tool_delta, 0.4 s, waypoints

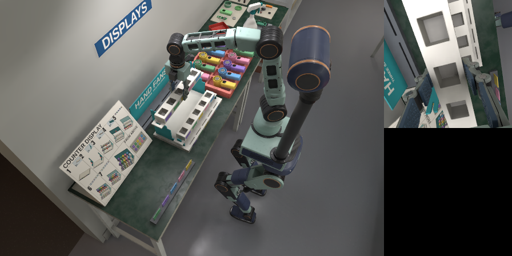R -63 991 917, 0 100 1, 87 0 -49, 52. Base. Camera 1266, 0 81 59, 100 0 0

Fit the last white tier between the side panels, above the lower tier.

R575481586500501500489 B500500500
